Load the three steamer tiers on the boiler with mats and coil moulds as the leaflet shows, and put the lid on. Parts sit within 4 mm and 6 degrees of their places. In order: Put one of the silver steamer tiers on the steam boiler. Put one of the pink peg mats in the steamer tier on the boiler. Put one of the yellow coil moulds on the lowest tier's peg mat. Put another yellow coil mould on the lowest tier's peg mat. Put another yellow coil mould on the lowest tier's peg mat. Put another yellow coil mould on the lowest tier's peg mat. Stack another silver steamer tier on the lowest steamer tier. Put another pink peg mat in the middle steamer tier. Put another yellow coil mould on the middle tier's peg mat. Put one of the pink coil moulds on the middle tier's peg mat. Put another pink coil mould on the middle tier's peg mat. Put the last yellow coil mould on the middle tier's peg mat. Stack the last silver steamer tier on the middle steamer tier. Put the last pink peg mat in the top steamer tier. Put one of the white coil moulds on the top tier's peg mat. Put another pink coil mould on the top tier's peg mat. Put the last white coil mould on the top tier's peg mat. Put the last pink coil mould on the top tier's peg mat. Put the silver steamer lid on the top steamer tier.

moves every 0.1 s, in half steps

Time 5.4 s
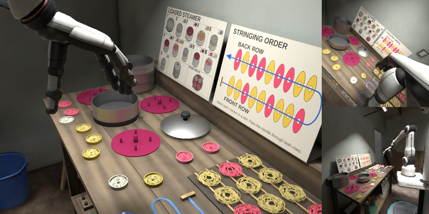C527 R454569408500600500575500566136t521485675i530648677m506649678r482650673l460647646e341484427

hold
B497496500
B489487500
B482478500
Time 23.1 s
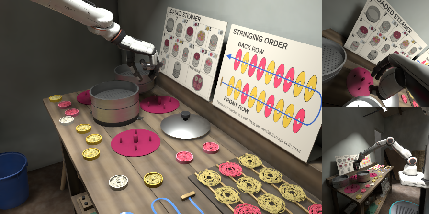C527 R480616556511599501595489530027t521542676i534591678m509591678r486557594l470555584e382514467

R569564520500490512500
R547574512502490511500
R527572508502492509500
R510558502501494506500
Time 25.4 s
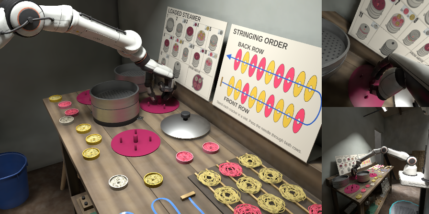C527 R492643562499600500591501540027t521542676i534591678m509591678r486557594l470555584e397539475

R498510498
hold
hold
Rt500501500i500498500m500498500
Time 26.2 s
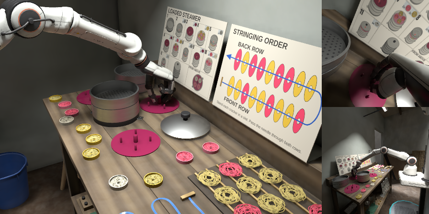C527 R492645562500600500591500540016t521547676i534585678m509585678r486557594l470555584e397539475

Rt500503500i500495500m500495500
Rt500504500i500494500m500494500
Rt500504500i500494500m500494500
Rt500504500i500494500m500494500
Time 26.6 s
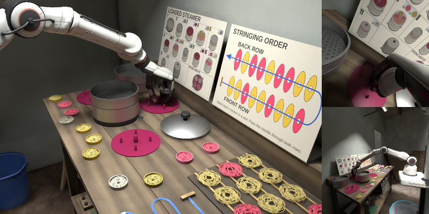C527 R492645562500600500591500540008t521549677i534578679m509579679r486557594l470555584e397539475

Rt500502499i499498499m500498499
Rt501508497i499497498m499497497r500500498l501501499
Rt501514495i498496497m499494496r500500496l501501496
Rt501515495i498494497m499493496r500500496
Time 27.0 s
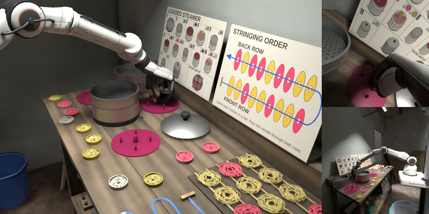C527 R492645562500600500592500540005t522551676i534578678m509578678r486557591l470556581e397539475

Rt501510498i499495499m500495498r500500496l501501496
Rt501508498r500500496l501501497
Rr500501496l501501497
Rt500509497r500501496l500501497
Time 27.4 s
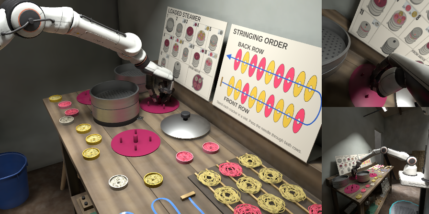C527 R492645562500600500592500540005t522551676i534577678m509578678r486558586l470557577e397539475

R500496498
R500478498500504500500i499496498r500501496l500501497
R498454498500510500500
R498422500500516498500t501510497r500501497l500501497
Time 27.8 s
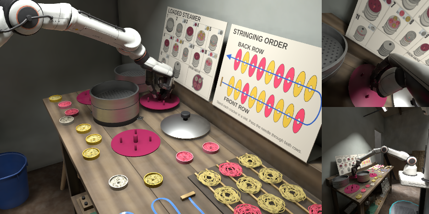C527 R492638562500600500593500536005t522551676i534577678m509578678r486559582l469559574e396537475

R498404498498520500500t501511497i498495498m500494497r499502498
R498398500498520500500t501513496i498494498r499502498
R496404499500520500500m499493497
R484420491500520502500r500501499
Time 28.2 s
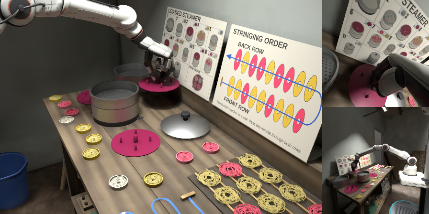C527 R492618562500600501598499520005t522552676i533578678m509578678r486560580l469559572e392531474

R467436481498518502500
R441454468498518500500
R417466456498522500500
R405478448498524502500
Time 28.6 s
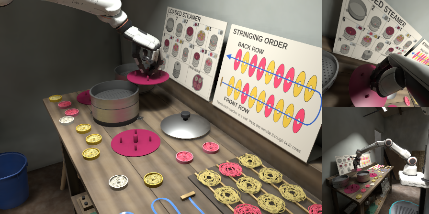C527 R478608554501600501600499505005t522552676i533577678m508578678r486561580l469559572e383517470

R401490445498526502500
R401500445496526501500
R401504447495524503500
R410510451497522504500
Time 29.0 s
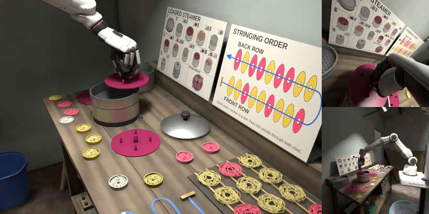C527 R457608543501600501599499486005t522552676i533577678m508578678r486561580l469559572e371504463

R419514455497520504500
R444518466495516503500
R469520481
R487516491497504504500
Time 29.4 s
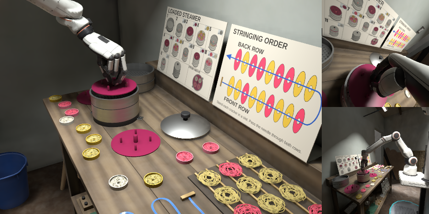C527 R447612537501600500597499477005t522552676i533577678m508578678r486561580l469559572e366500460

Rt500513496
hold
hold
R500502498500498500500
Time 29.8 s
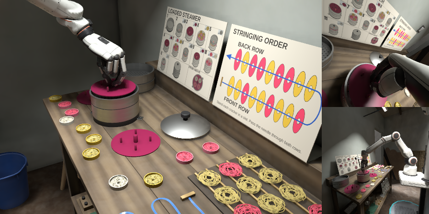C527 R447613537500600500597500477005t521552676i533577678m508578678r486561580l469559572e366501461

R502508498500496500500
R500518498502496498500
R500526498
R498530498
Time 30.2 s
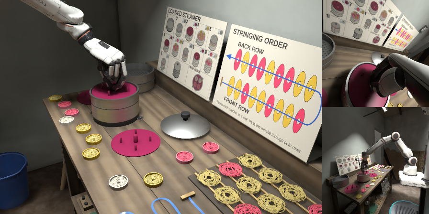C527 R447618537501600501598499479004t521552676i533577678m508578678r486561580l469559572e366502462

R500530498500500500500
R500526498
R499520496
R499514496
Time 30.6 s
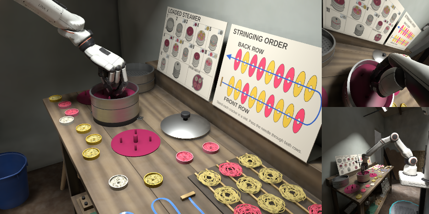C527 R447624537501600500598499479004t521552676i533577678m508578678r486561580l469559572e368503464

R500510498
R500504498
hold
hold
hold
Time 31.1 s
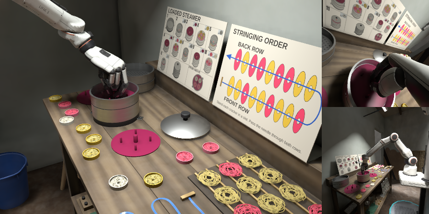C527 R447625537501600500598499479004t521552676i533577678m508578678r486561580l469559572e368504464

R498498498500502500500
R498498498500504500500t499513496
R498500500
R498504498t499509497i499495498m500495498
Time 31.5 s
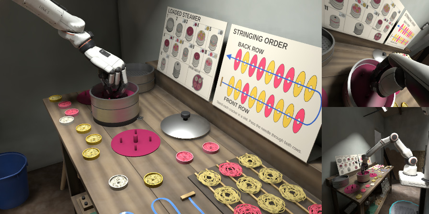C527 R447625537501600500597499477004t521552676i533577678m508578678r486561580l469559572e368504465

Rt500503499i500498499m500498499
Rt501500500i500501500m500501500
Rt500499500i500502500
Rt500498500i500502500m500502500
Rt500498500i500503500m500503500
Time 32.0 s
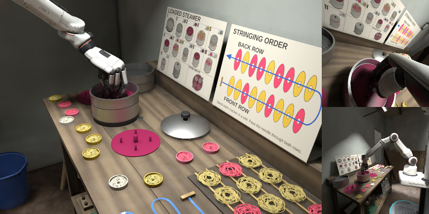C527 R447625537501600500597499477009t521549676i534580678m508580678r486561580l469559572e368504465

Rt500494500i500508500m500508500r500499502l500499502
Ri500509500m500509500r500498506
Rt500497500i500506500m500506500r500498505l501497507
Rr500498509l501499504
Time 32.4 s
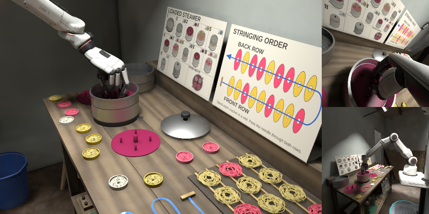C527 R447626537501600500597499477023t521544676i534588678m508589678r486558585l469557577e368505465

R500496498t500499500i500502500m500502500l501498508
R500486498r500499506
R500474498l501498504
R498458498r500500502l501500502
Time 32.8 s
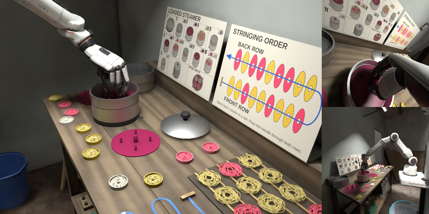C527 R447622537501600500597499477025t521543676i534590678m508590678r486557593l470555584e368504464

R498448498
R500454498
R500468498
R500484498
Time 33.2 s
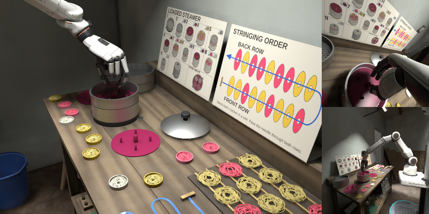C527 R447614537501600500597499477026t521543676i534590678m508590678r486557593l470555584e366501461

hold
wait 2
Rt500493502i500509503m500495497
Rt500476504i497528504m499479480
Rt500457502i495541502m499474455
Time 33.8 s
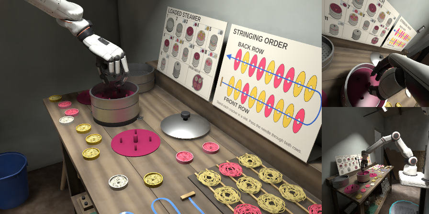C527 R447614537501600500597499477037t521534679i533603681m508581671r486557593l470555584e366501461

Rt500453498i491544496m500480442
Rt500466495i492530494m501494454
Ri493514496m501500477
Rm501501491
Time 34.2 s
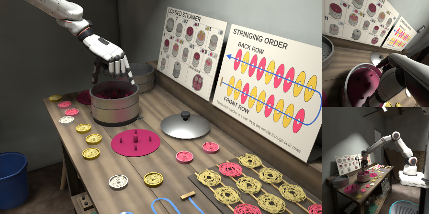C527 R447614537501600500597499477097t521486676i523647677m508562608r486557593l470555584e366501461

hold
Rm500500499
Rt501500500
Rt501503501i500497501
R502490490t500511502i500488502
R507478477500502500500t500516501i500483501
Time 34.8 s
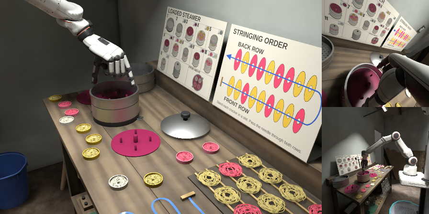C527 R447613537501600500597499477092t522489676i521643678m509562606r486557593l470555584e366501460

R516470450t500513500i500486500
R526472424500502500500t500509500i500489500
R532480402t500510500i500488500
R533486397500504500500t500513500i500487500
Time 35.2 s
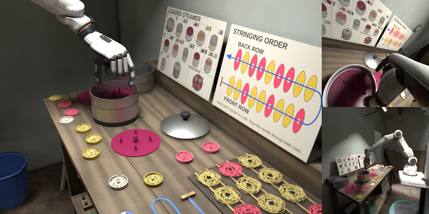C527 R452608522501600500597499476066t522505677i522624678m509562606r486557593l470555584e364495451

R536492395t500511500i500488500
R536494395500504500500t500510500i500495500
R534496395t500498500i500499500
R534498395498504500500t500502500i500495500m500500499r500500499l500500499
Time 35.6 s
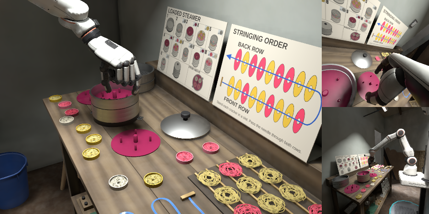C527 R460607499500600501596500474050t522517677i522614678m509562606r486557594l470555584e363491440

R534500395i500497500m500499500r500500501l500500501
R535502397498504498500t500505500l500500501
R536502395498504498500t500505500r500500501
R533504397498504500500t500505500i500495500m500500499r500500499l500500499
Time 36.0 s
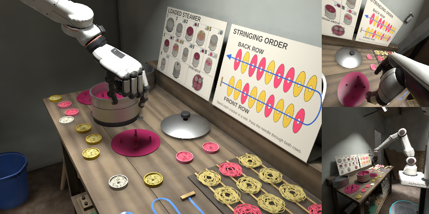C527 R468607477500600501596500471045t522520677i522611678m509561606r486557594l470555585e362489432

R533504397498504500500t500502500i500501500m500501500l500500499
R536504395
R533506397498504498500i500503500
R533508397r500500501
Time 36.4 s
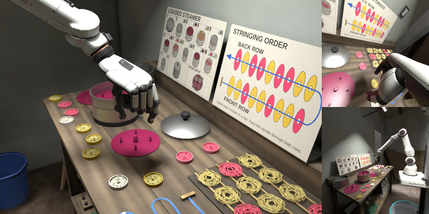C527 R476609454500600501595501469043t522522677i522611678m509562606r486557593l470555584e363488426

R533506397498504498500l501500501
R533506397
R535508397498504498500
R535508397498504500500
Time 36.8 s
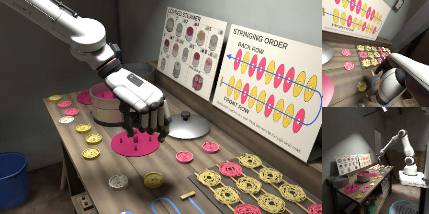C527 R484611432500600501595500467043t522522677i522611678m509562606r486557594l470555585e367489422

R533510397498504500500
R533510397498504498500
R535510397498504498500
R535510397
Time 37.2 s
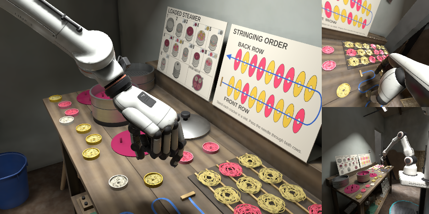C527 R492614409500600501594501465043t522522677i522611678m509562606r486557594l470555585e374491416

R535510399498504500500
R533512399
R535512397498504498500
R535514397
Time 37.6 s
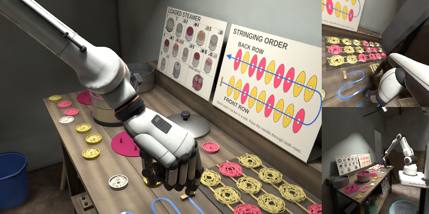C527 R500617387499600501593501463043t522522677i522611678m509562606r486557594l470555585e382496409

R535514397498504498500
R533514397
R533514399498504498500
R535516399
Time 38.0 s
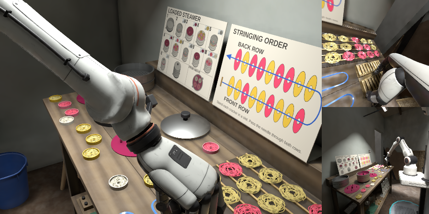C527 R508621365499600501592501461043t522522677i522611678m509562606r486557594l470555585e391503400

R535518401
R533520401496504497500
R533520401
R535522401498504498500
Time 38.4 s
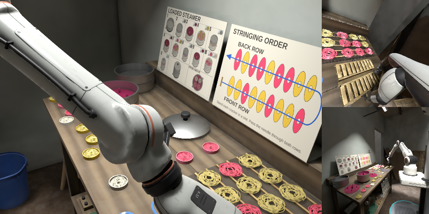C527 R515625342499600501591501459043t522522677i522611678m509562606r486557594l470555585e399514389

R534526403
R534528405498504498500
R533532409
R532536413
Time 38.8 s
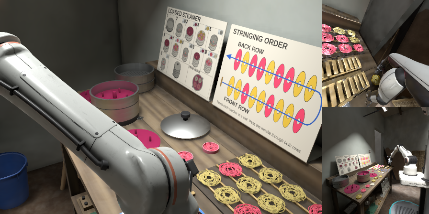C527 R523631321499600501590501457043t522522677i522611678m509562606r486557594l470555585e407530378

R526538434498502498500
R517536457
R510524482496502497500
R503510496
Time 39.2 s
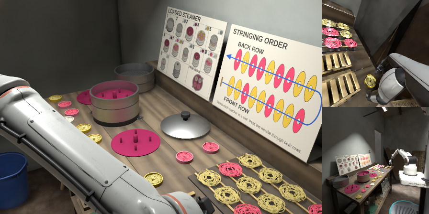C527 R527639310499600501590501456043t522522677i522611678m509562606r486557594l470555585e411545372

hold
hold
hold
hold
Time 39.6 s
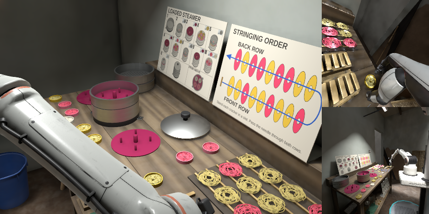C527 R527639310500600500590500456043t522522677i522611678m509562606r486557594l470555585e411544372

R500498502
R499498504
R499498504
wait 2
R500498500
